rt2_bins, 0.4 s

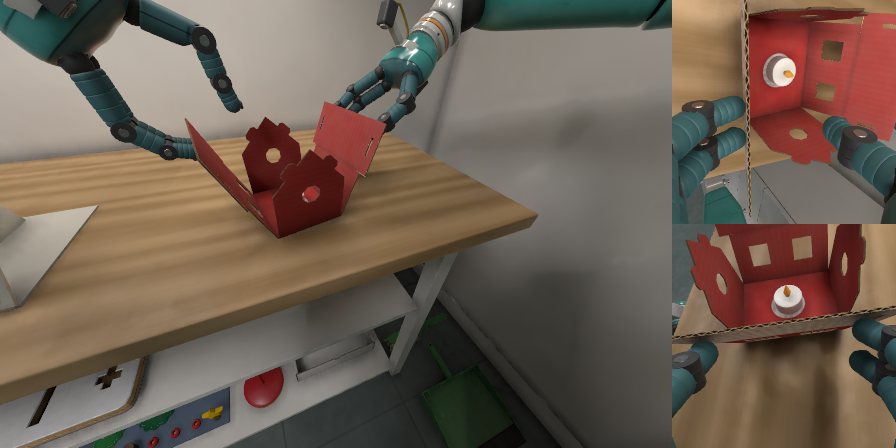R 467 -264 109, -1 79 -62, 99 -6 -9, 88, tips 0 -53 146, 12 52 147, -12 52 147. L 469 -61 139, -1 -57 -82, 0 -82 57, 50, tips 0 34 145, 12 -33 147, -12 -33 147. Base. Head -32 39. Camera 174 -45 206, 66 -41 -63, -53 -85 0

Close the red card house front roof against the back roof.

0 128 161 134 128 128 128 78 128 128 128 128 128 128 128 128 128 128 94 135 128 128 128 154 128 128 128 128 128 128 128 128 128 128 128 128 128 128
